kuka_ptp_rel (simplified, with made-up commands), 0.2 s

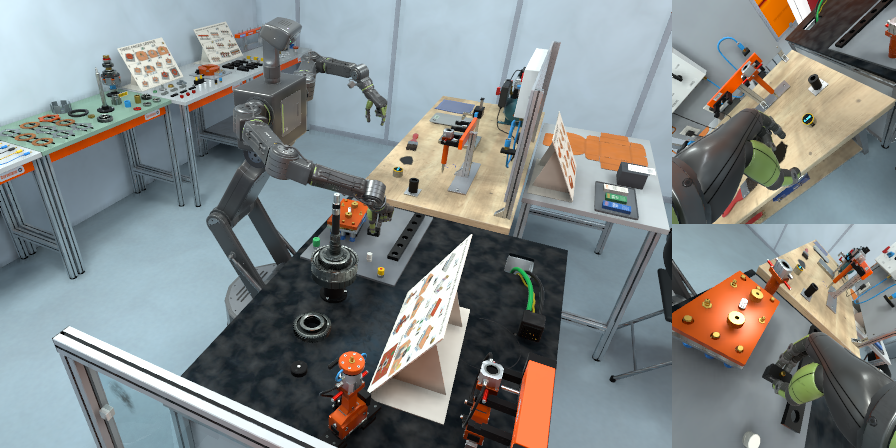R joints 85 43 -102 61 132 -69 -85, 545 -249 935, -1 -1 -100, -2 100 -1, 15, tips 15 32 124, 23 62 125, 6 62 125, -10 41 57, -22 41 51. L joints 82 113 -76 134 89 -56 14, 317 397 1067, 0 0 -100, -99 17 0, 34, tips 15 -13 124, 15 -80 125, 6 -43 74, -10 -40 66, -21 -39 60. Torso joints 469. Base. Camera 940 -1587 1834, -31 78 -54, 92 39 3

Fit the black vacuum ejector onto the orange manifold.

R: PTP_REL {A1 2.38, A2 -4.80, A3 -1.39, A4 -4.89, A5 1.57, A6 -11.52, A7 -12.45}
R: GRIP(0.0)
R: SET_ring({ring_x 0.4, ring_y 1.7, ring_z -0.8})
L: PTP_REL {A1 0.08, A2 0.05, A3 0.19, A4 0.04, A5 0.18, A6 -0.18, A7 -0.03}
L: GRIP(33.8)
SET_torso({t1 -1.0})
